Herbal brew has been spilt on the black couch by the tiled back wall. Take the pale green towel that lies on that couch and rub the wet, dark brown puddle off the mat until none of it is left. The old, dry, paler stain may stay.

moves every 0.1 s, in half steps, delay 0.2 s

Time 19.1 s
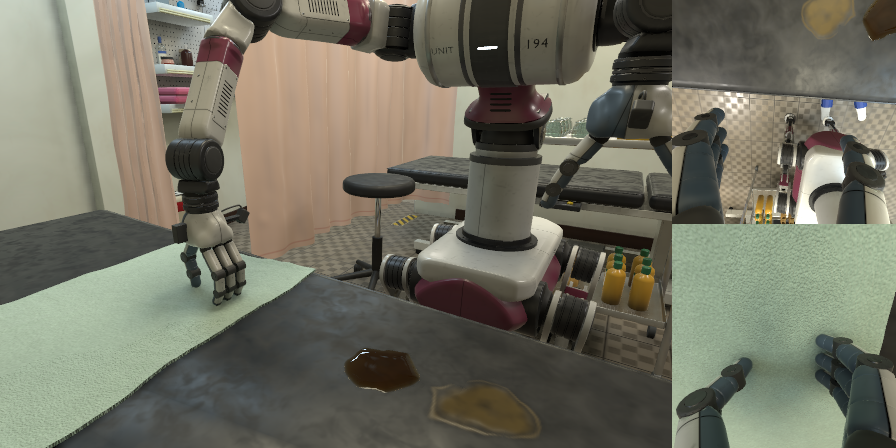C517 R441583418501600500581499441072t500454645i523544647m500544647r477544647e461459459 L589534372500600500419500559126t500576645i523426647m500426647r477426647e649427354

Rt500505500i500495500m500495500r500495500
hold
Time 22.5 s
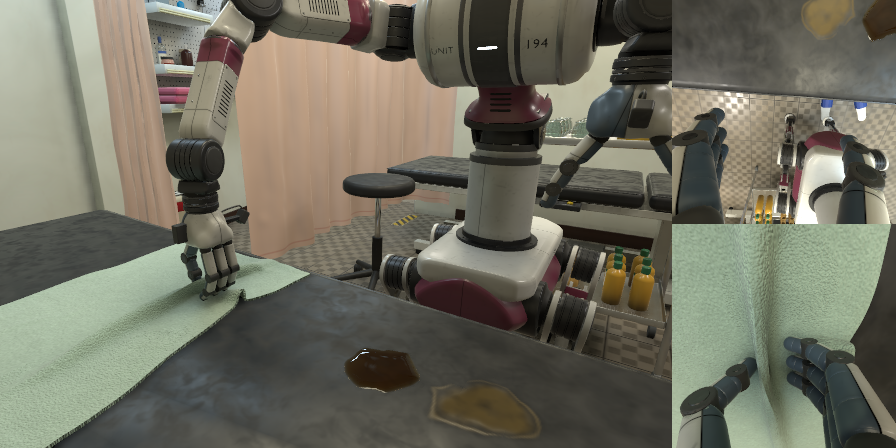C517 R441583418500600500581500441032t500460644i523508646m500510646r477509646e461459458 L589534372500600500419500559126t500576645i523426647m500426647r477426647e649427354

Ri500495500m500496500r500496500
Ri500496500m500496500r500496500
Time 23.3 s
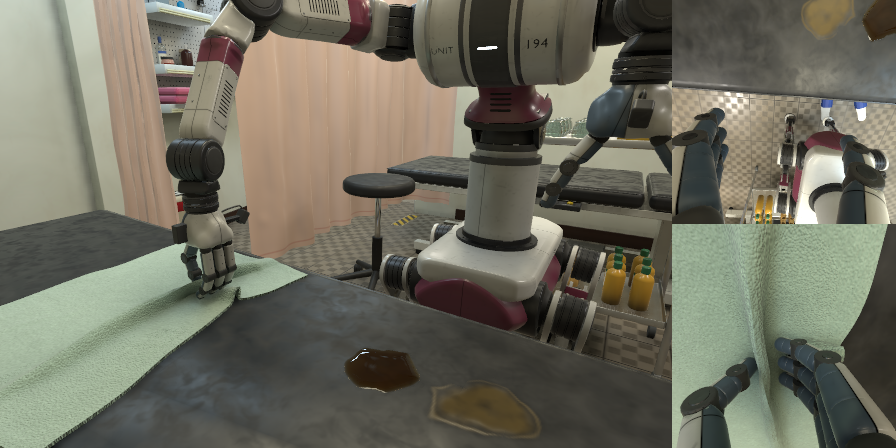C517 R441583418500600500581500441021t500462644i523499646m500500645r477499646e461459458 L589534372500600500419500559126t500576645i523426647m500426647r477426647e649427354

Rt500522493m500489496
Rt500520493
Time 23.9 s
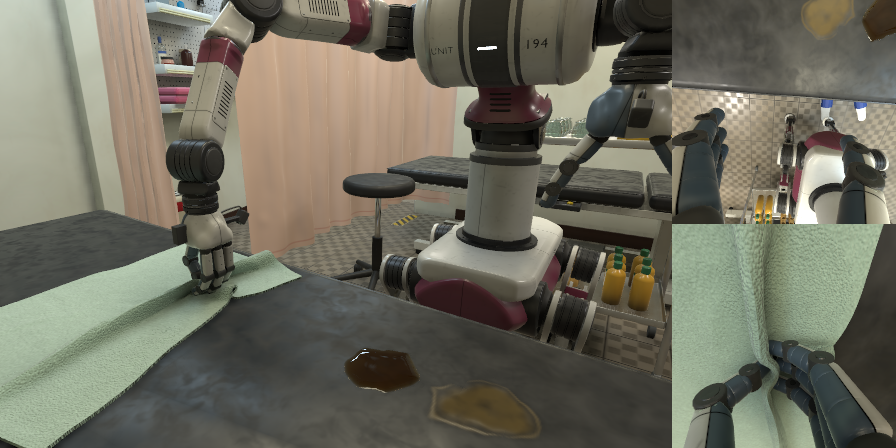C517 R441583418500600500581500441003t500477642i523489641m500497644r477489641e461459458 L589534372500600500419500559126t500576645i523426647m500426647r477426647e649427354

R509486498
R513462494t500519492
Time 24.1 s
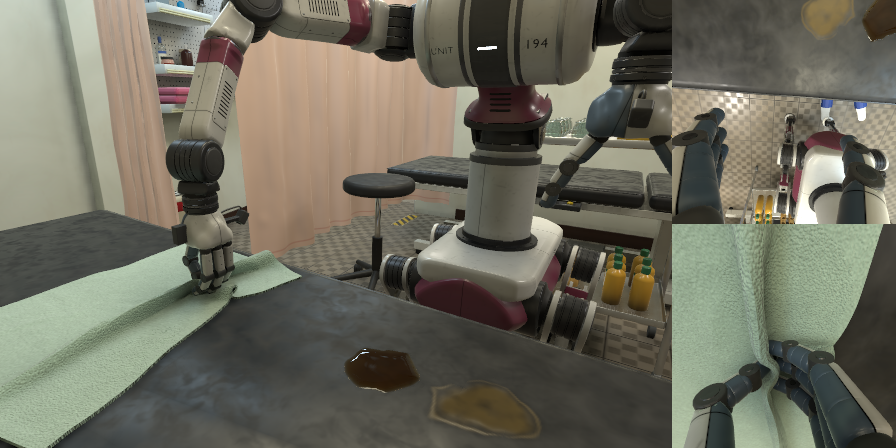C517 R441583418500600500581500441003t500477642i523489641m500498644r477489641e461459458 L589534372500600500419500559126t500576645i523426647m500426647r477426647e649427354

R519436487497500495500
R530426479496500491500t500518493
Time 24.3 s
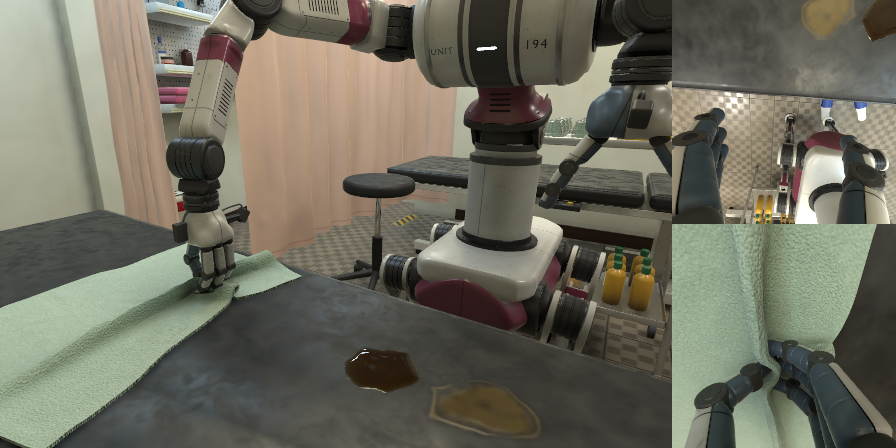C517 R442579417500600500581500441002t500479642i523489641m500499646r477489641e461455458 L589534372500600500419500559126t500576645i523426647m500426647r477426647e649427354

R550438462494500489500m500486493
R566460449494500491500
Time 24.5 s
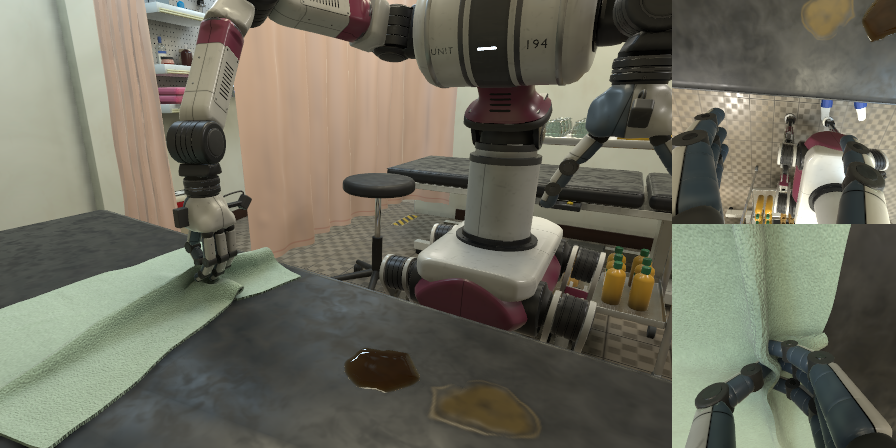C517 R445571415503600498581496441002t500479642i523488641m500499646r477489641e461449460 L589533372500600500419500559126t500576645i523426647m500426647r477426647e649427354

R578482439494500491500
R585500438494500489500
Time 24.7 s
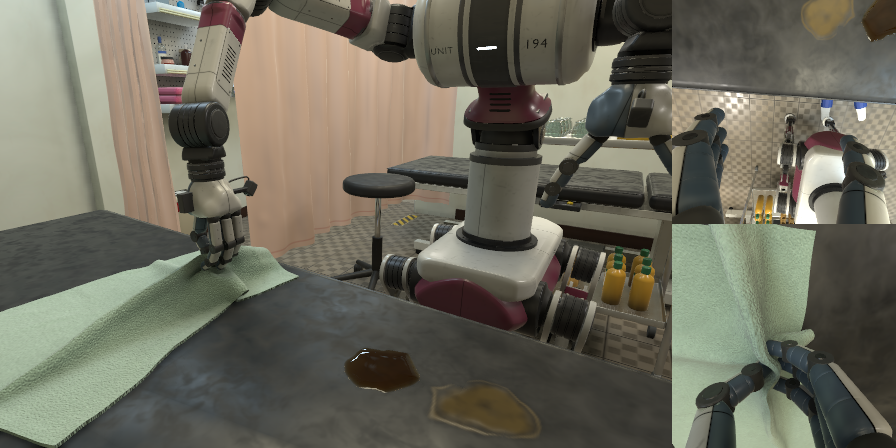C517 R450567411506600496580493441002t500480642i523488641m500499646r477489641e462447460 L589533372500600500419500559126t500576645i523426647m500426647r477426647e649427354

R585508436494500489500
R585510436492500490500
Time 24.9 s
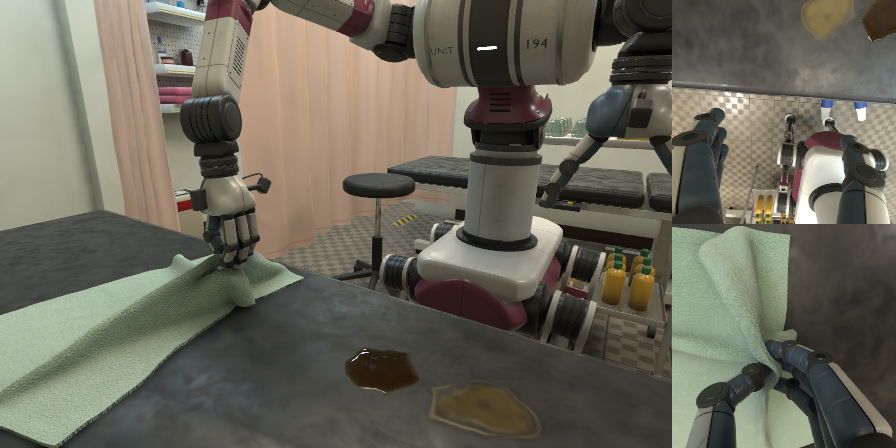C517 R459566405509599494580489441002t500480642i523488641m500500646r477489641e464445457 L589534372500600500419500559126t500576645i523426647m500426647r477426647e649427354

R583508436492500490500
R585508436492500488500
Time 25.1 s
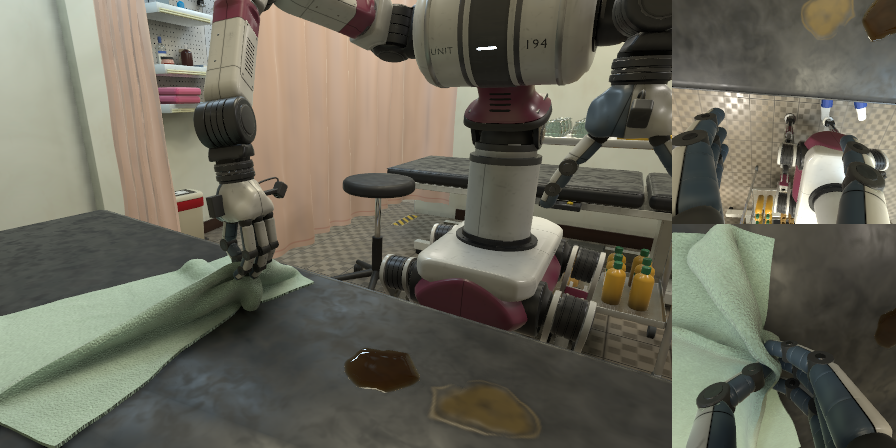C517 R470567396513599491580484442002t500480642i523488641m500500646r477489641e468447451 L589534372500600500419500559126t500576645i523426647m500426647r477426647e649427354

R583514436494500489500
R583518438494500491500t500517492i500498499
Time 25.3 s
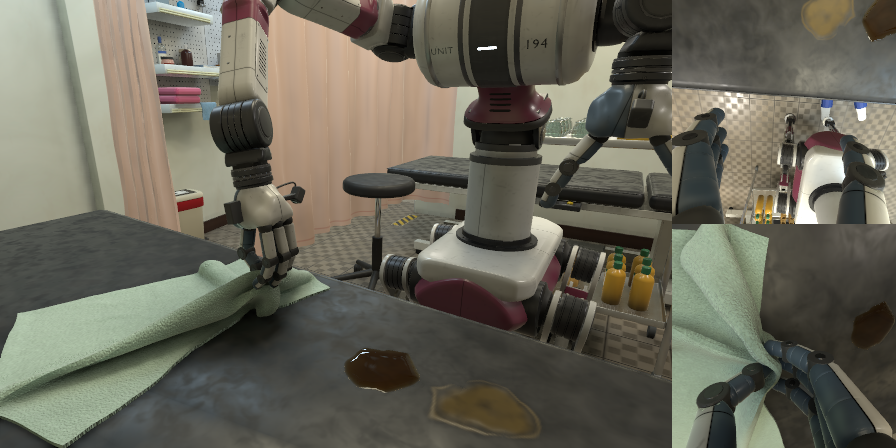C517 R479568389517598488579479442002t500480642i523488641m500500646r477489641e471449447 L589533372500600500419500559126t500576645i523426647m500426647r477426647e649427354

R578530441492500490500
R573540446492500490500
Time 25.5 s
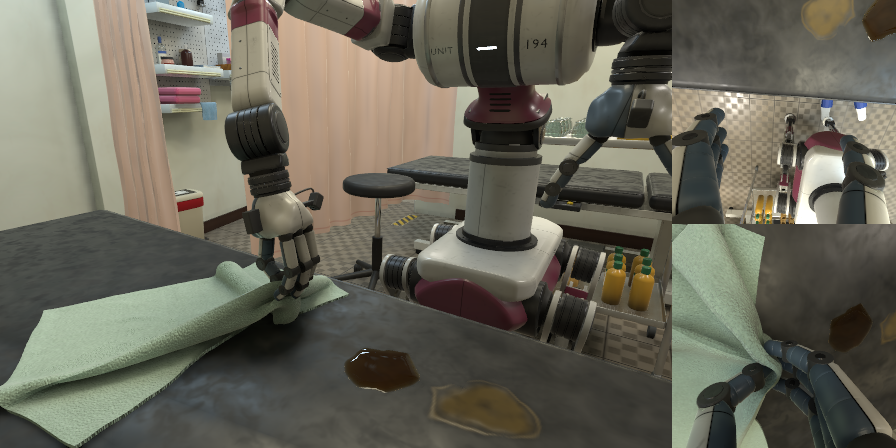C517 R486569384520597487578476443002t500480642i523488641m500500647r477489641e472450444 L589534372500600500419500559126t500576645i523426647m500426647r477426647e649427354

R561550456492500490500
R547550466492500490500
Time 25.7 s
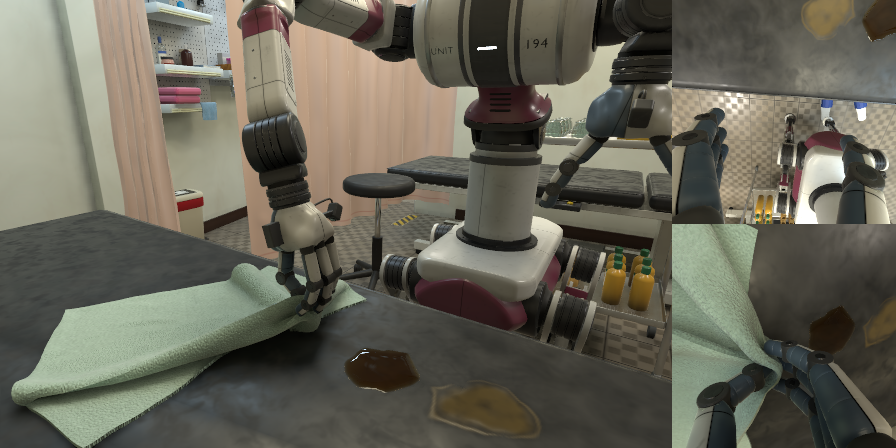C517 R496573377524596484577471443002t500481642i523488641m500500647r477489641e477458438 L589534372500600500419500559126t500576645i523426647m500426647r477426647e649427354

R535542476
R526530482
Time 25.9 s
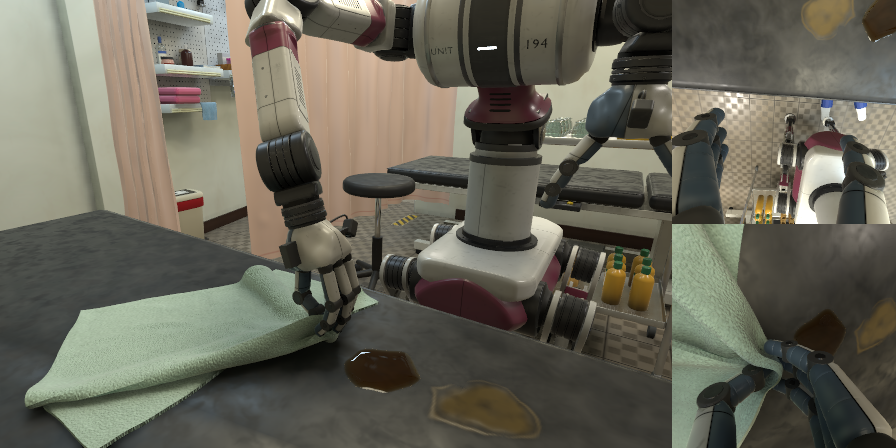C517 R501579373527594481576467444002t500481642i523488641m500500647r477489641e479464436 L589534372500600500419500559126t500576645i523426647m500426647r477426647e649427354

R516516489
Rt500516493
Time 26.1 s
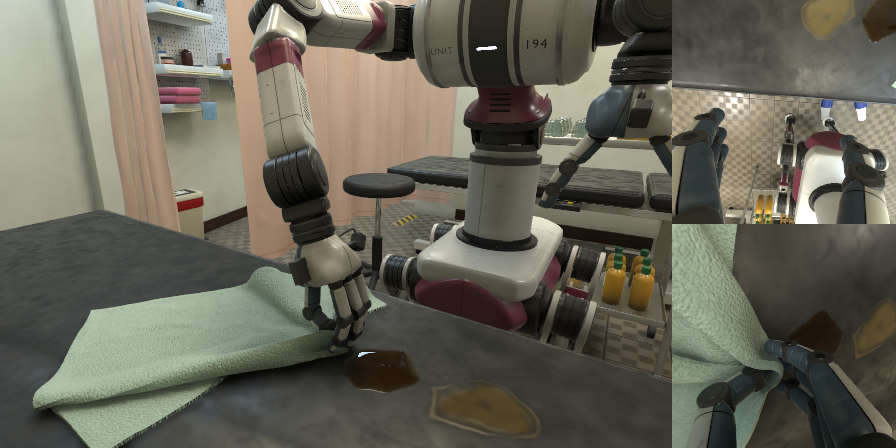C517 R504581371528594480576466445002t500481642i523488641m500501647r477489641e481467435 L589533372500600500419500559126t500576645i523426647m500426647r477426647e649427354

hold
hold
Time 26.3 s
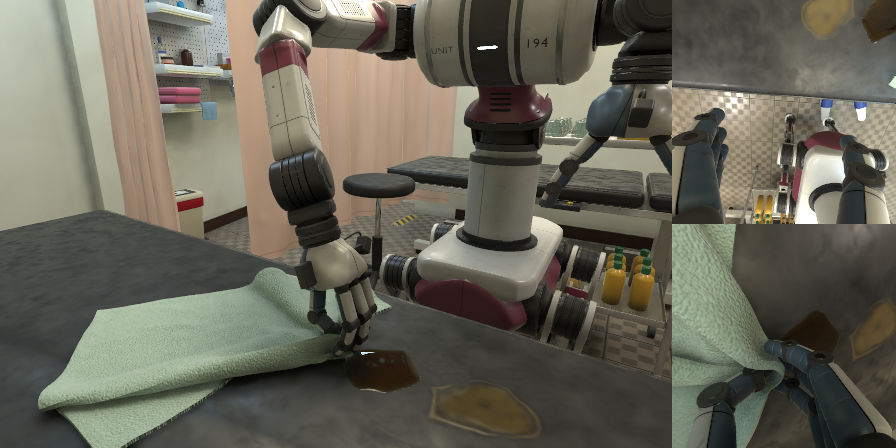C517 R505581370528594480576466445002t500482641i523488641m500501647r477489641e481468434 L589534372500600500419500559126t500576645i523426647m500426647r477426647e649427354

R502510502
Re490516510
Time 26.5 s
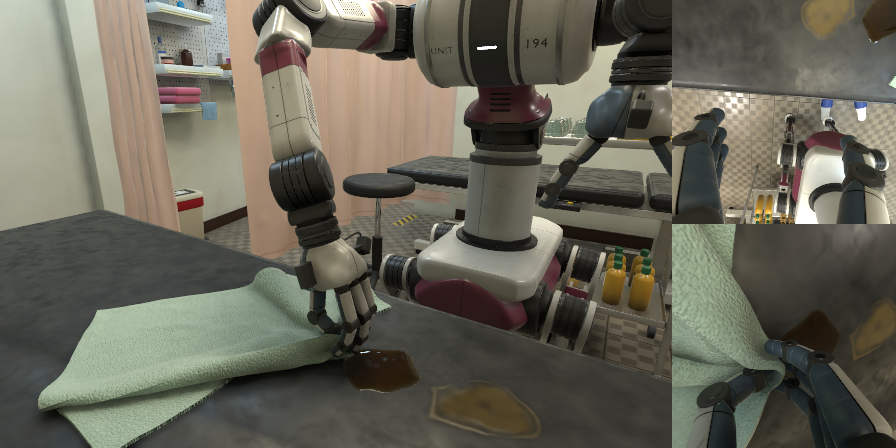C517 R504581370528594480576466444001t500482641i523489641m500501647r477489641e481468434 L589534372500600500419500559126t500576645i523426647m500426647r477426647e649427354

hold
R502510500e488522512
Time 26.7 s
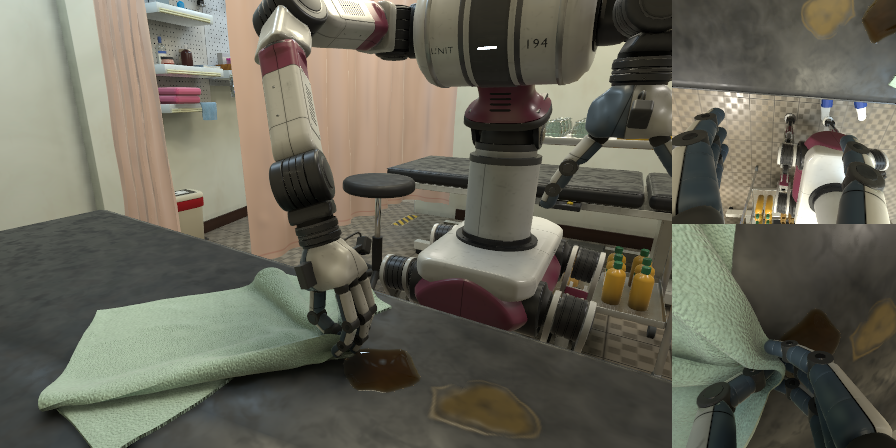C517 R505581370528594480576466445001t500482641i523489641m500501647r477489641e481468435 L589534372500600500419500559126t500576645i523426647m500426647r477426647e649427354

R523512486
R547512468
